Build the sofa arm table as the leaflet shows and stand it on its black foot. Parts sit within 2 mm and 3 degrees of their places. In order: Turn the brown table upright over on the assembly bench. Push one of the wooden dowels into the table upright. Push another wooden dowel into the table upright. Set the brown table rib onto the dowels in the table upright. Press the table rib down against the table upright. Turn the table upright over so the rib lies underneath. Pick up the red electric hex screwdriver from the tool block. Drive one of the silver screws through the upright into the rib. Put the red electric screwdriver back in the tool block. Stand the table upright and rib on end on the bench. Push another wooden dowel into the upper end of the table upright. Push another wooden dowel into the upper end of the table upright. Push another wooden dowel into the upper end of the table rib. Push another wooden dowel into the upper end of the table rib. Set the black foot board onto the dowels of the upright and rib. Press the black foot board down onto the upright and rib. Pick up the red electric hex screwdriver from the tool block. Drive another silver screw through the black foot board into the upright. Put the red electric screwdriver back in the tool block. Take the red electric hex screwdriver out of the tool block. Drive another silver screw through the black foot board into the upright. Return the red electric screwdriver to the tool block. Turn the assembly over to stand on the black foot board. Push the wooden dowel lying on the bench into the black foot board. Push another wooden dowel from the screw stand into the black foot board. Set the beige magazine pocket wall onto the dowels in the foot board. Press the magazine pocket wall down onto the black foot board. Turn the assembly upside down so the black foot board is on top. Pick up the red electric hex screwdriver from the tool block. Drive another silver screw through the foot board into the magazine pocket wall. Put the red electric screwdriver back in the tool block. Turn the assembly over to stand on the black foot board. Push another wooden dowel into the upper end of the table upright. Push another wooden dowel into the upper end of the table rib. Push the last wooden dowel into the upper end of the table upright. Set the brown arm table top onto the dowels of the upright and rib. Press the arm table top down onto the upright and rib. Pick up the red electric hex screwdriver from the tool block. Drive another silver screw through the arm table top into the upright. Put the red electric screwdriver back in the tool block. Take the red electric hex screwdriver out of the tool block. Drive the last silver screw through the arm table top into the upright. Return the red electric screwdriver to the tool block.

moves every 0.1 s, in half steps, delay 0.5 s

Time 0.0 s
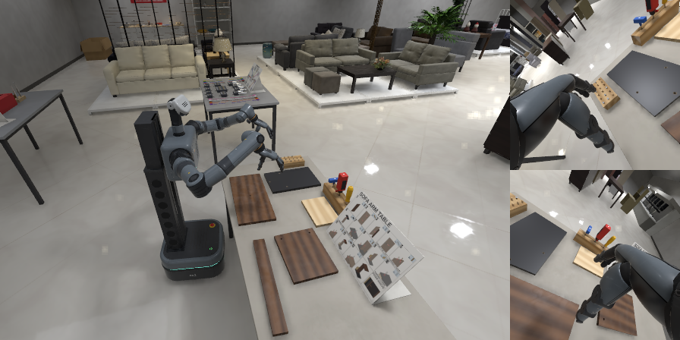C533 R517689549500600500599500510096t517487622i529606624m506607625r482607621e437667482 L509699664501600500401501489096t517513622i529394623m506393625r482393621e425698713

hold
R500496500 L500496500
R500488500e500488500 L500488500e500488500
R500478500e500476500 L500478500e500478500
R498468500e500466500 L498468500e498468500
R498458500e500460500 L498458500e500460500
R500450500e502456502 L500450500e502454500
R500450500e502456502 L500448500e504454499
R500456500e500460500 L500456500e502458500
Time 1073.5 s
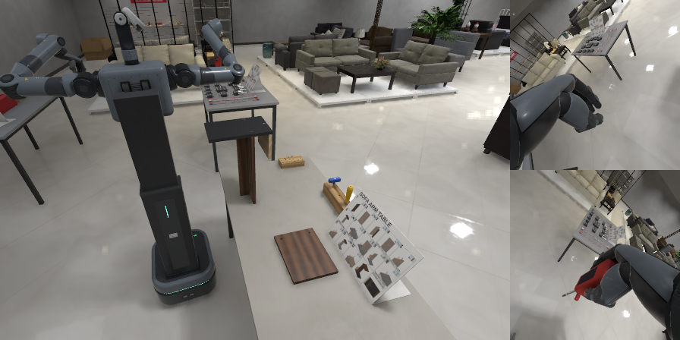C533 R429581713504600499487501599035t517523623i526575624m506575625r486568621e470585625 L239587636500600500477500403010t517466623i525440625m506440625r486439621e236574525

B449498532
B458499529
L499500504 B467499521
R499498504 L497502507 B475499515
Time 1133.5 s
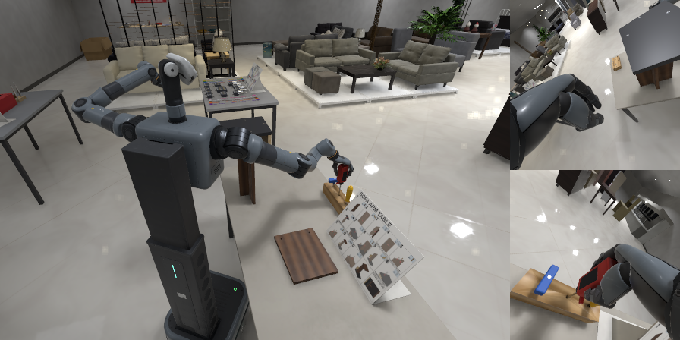C533 R619707563510599497599491509037t517521623i526572624m506578625r486568621e543644485 L383618609500600500420500441011t517467624i525440625m506440625r486440621e310598529

R502496501i499477493m499475491
Ri499477493m499475491
R502498501i499477493m499475491
R500500500i499477493m499475491
R500502500i499477493m499475491
R498504499i499477493m499475491
R498504499i499477493m499475491
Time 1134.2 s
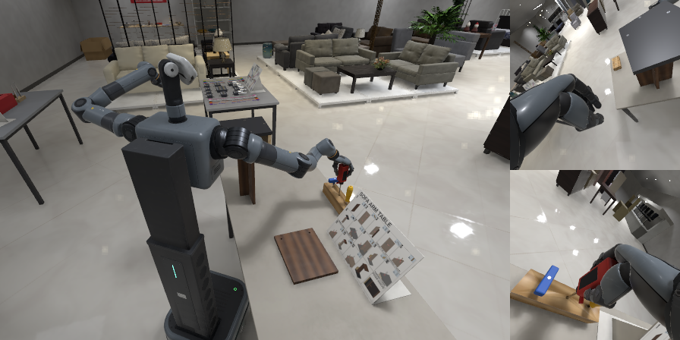C533 R620706563510599497599491509037t517521623i526572624m506578625r486568621e543644485 L383618609500600500420500441011t517467624i525440625m506440625r486440621e310598529

R498504499i499477493m499475491
R498504499i499477493m499475491
Ri499477493m499475491
Ri499477493m499475491
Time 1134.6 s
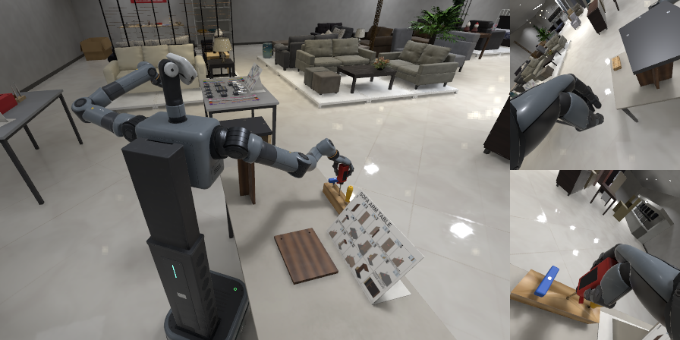C533 R620707563510599497599491509037t517521623i526572624m506578625r486568621e543644486 L383618609500600500420500441011t517467624i525440625m506440625r486440621e310598529

Ri499477493m499475491
Ri499477493m499475491
R500500500i499477493m499475491
R500512500i499477493m499475491
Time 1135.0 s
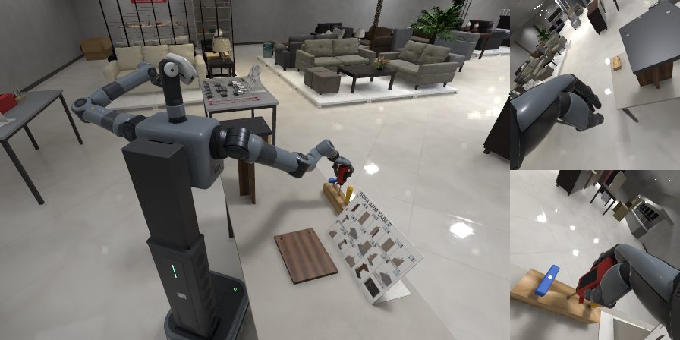C533 R620709563510599497599491510037t517521623i526572624m506578625r486568621e543644486 L383618609500600500420500441011t517467624i525440625m506440625r486440621e310598529

R498522499i499477493m499475491
R498526499i499477493m499475491
R500526500i499477493m499475491
R499528502i499477494m499475492
R497524500i499477494m499475492
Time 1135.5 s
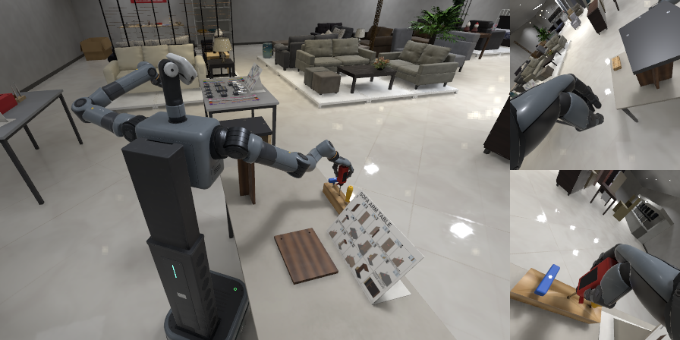C533 R620710563510599497599491509037t517521623i526572624m506578625r486568621e542645487 L383618609500600500420500441011t517467624i525440625m506440625r486440621e310598529

R497518500i499477493m499475492
R498514499
R498510499
R498508499
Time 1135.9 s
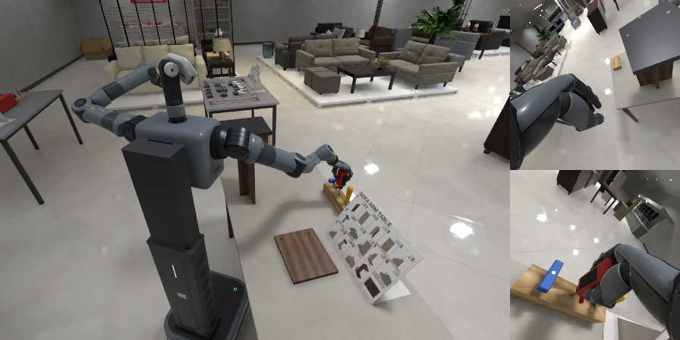C533 R620717563510599497599491509037t517521623i526572624m506578625r486568621e540647490 L383618609500600500420500441011t517467624i525440625m506440625r486440621e310598529

R497504500
R497504500
hold
hold
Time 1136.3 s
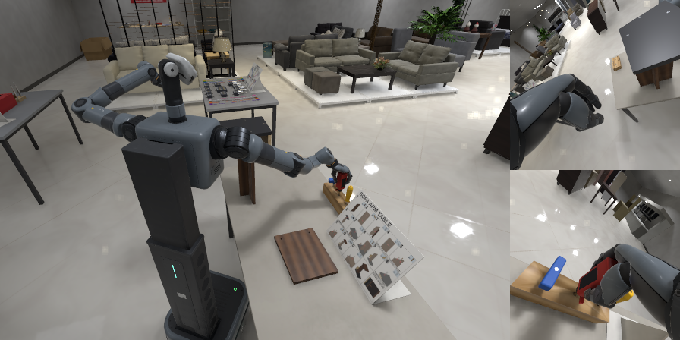C533 R620720563510599497599490509038t517521623i526572625m506578625r486568621e538648492 L383618609500600500419500441011t517467624i525440625m506440625r486440621e310598529

Rt504535488i499483496m499481495
R500498500t501511498i500495499m499494499
Rt500499500i500501500m500501500r500501500
Rt500499500i500501500m500501500r500502500
Rt500499500i500502500m500502500r500503500
Rt500499500i500502500m500502500r500503500
Rt500494500i501506500m500505500r499508500
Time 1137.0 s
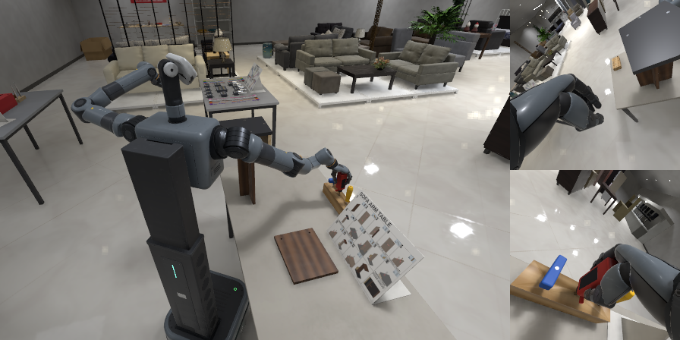C533 R620721563510599497599490509039t517521623i526573625m506579625r486568621e538648493 L383618609500600500419500441011t517467624i525440625m506440625r486440621e310598529

Rt500491500i501508500m500507500r499511500
Rt500494500i501505500m500505499
Rt500498500i500501500m500501499
Rm500497500
Rt500497500i500503500m500501500r500505500
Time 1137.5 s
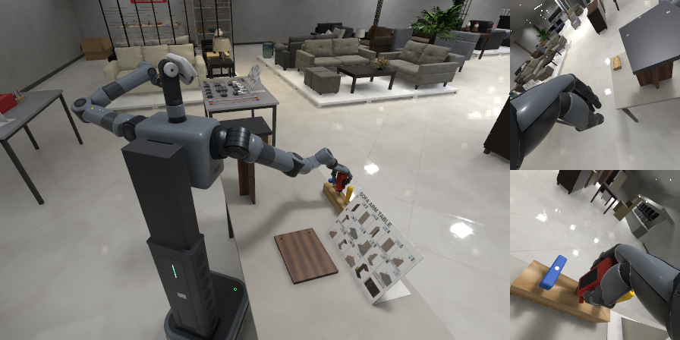C533 R620720563510599497599490509044t517518623i526576625m506582625r485570621e538648493 L383618609500600500420500441011t517467624i525440625m506440625r486440621e310598529

Rt500495500i501506500m500503500r499506500
Rt500495500m500502500
hold
Rt500497500i500502500m500501500r500502499
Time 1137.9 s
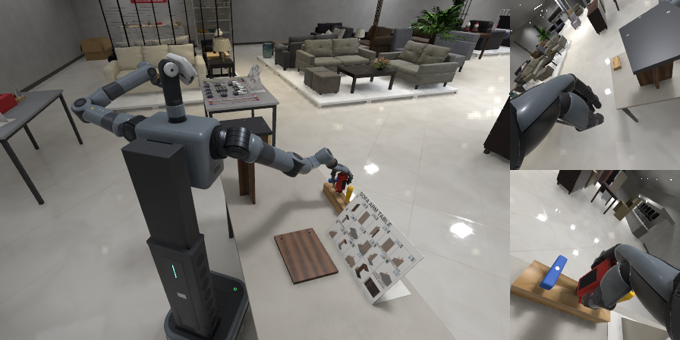C533 R620720563510599497599491510056t517511624i527582625m506587624r484581621e538648493 L383618609500600500420500441011t517467624i525440625m506440625r486440621e310598529

Rt500495500i500504500m500503500r500505500
hold
Rr500503500
Rm500501500
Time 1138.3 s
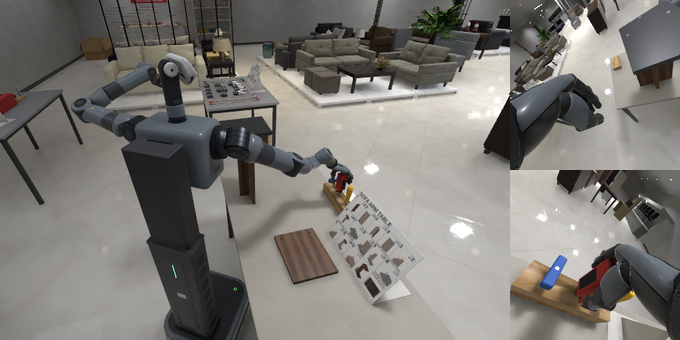C533 R620720563510599497599490509064t517507624i527587625m506588625r484587621e538648493 L383618609500600500420500441011t517467624i525440625m506440625r486440621e310598529

hold
R497496500
R497476500
R496454502
R494444501
R494444501e523480474
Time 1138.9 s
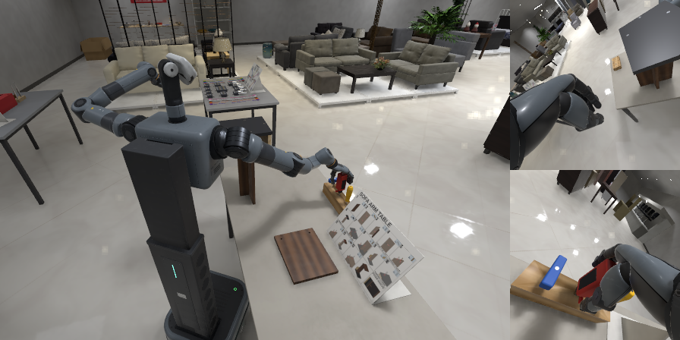C533 R620720563510599497599490509072t516502624i528591625m506591625r483591621e538648493 L383618609500600500420500441011t517467624i525440625m506440625r486440621e310598529

R494444501
R495444503
R495444503
R492442501499498502500t500503500i500497500m500497500r500497500
